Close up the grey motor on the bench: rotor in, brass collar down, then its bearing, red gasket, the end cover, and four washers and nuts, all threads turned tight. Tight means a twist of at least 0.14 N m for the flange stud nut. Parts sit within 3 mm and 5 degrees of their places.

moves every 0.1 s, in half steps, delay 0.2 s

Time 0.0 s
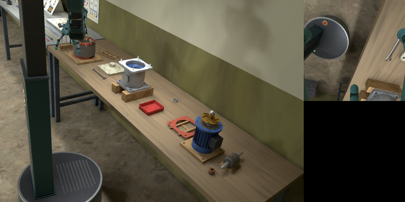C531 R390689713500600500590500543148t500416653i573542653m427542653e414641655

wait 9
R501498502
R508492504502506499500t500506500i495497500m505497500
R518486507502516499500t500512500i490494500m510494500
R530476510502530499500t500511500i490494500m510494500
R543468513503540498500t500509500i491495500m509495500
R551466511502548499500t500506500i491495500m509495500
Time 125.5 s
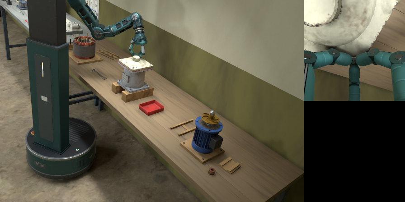C531 R501689709501600500448500585010t500486636i510506637m488507636e434662729

Rt500505497i497496498m504495497
Ri497496498m504495497
Ri497496497m504495496
Ri497496497m504495496
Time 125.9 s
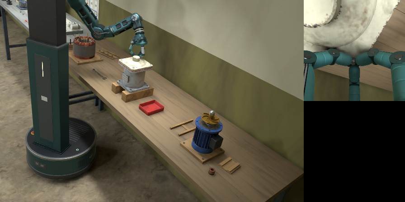C531 R501690709500600500448500585010t500486636i510506637m488507636e434663729

Rt500502498i499498498m502497498
R497500500t500500499i500500501m500500501
Rt500499500i501501500m499501500
Rt500498500i502501500m498501500
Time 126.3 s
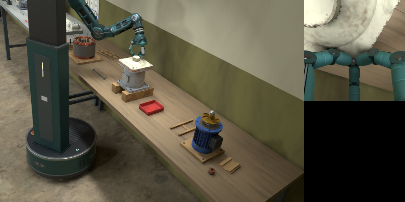C531 R501690709500600500448500585010t500486636i510506637m488507636e434663729

Rt500497501i503502500m497501500
Rt500494500i507504500m495503500
Rt500494500i507504500m495503500
Rt500496500
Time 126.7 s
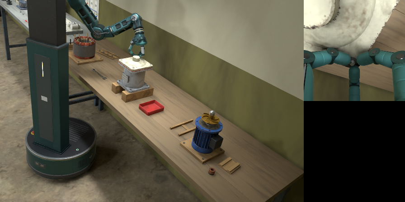C531 R501690709500600500448500585014t500484636i512507637m487508637e433663729

hold
hold
R500496500
R500490500
R500480500
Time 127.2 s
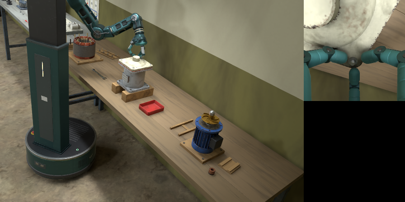C531 R501690709500600500448500585026t500478637i518511637m482511637e433663729

R500470500
R500470500
R498476501
R498486501
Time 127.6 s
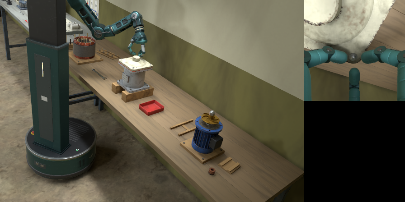C531 R501686709501600500448500585026t500478637i519511637m482511637e435662728

R500494500
hold
hold
hold
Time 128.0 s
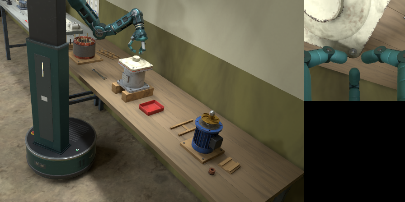C531 R501682709501600500448500585026t500478637i519511637m482511637e436661728

R503496513500496500500
R505490529498492501500
R504490558497486500500
R499496581499480498500
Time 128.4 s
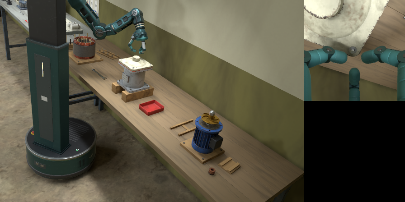C531 R501682711500600500446500584026t500478637i519511637m482511637e436660729

R491510600502476499500
R482526607502474499500
R475538608502472499500
R472542608502472499500
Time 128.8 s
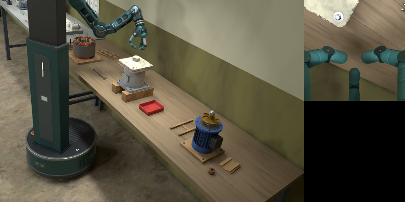C531 R501682729501600499434501575026t500478637i519511637m482511637e435662736

R469544607503470500500
R470544606503468500500
R470542606501464502500
R469538607501464502500
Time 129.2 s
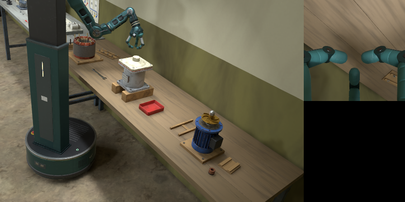C531 R494692753501600500419501559026t500478637i519511637m482511637e426667745

R467538608500462500500
R469538607500462500500
R466540607500460500500
R462540605500460500500
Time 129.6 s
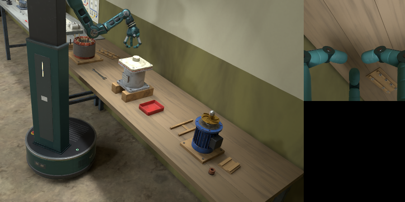C531 R488699773501600500407501537026t500478637i519511637m482511637e418670752

R458540603500462500500
R457542601500462500500
R452546598501464502500
R448550593503466500500
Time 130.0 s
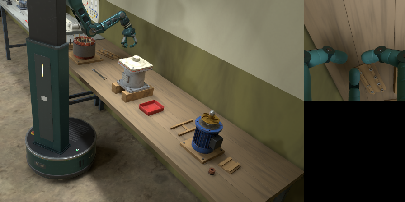C531 R479709799501600499400501505026t500478637i519511637m482511637e413670758

R443554587502466499500
R437558579502468499500
R438558568503472500500
R445554553501478502500
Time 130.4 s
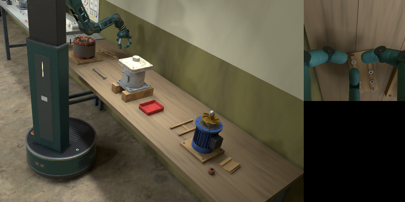C531 R467720819501600499402500479026t500478637i519511637m482511637e408670764

R460540533501484502500
R475524520503490500500
R488512507
hold
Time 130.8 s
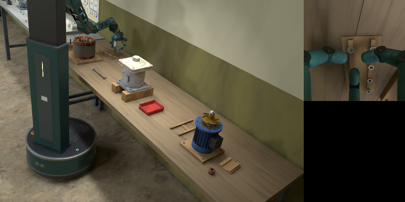C531 R457730828500600499406500465026t500478637i519511637m482511637e404670767

hold
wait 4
R502498499
hold
hold
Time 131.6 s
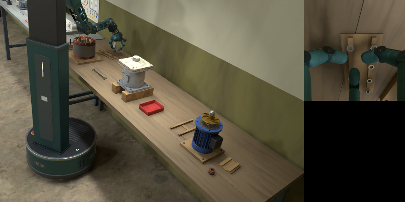C531 R456732829500600501407500463026t500478637i519511637m482511637e403670767

hold
R502512503
R504526505498500501500
R506538508
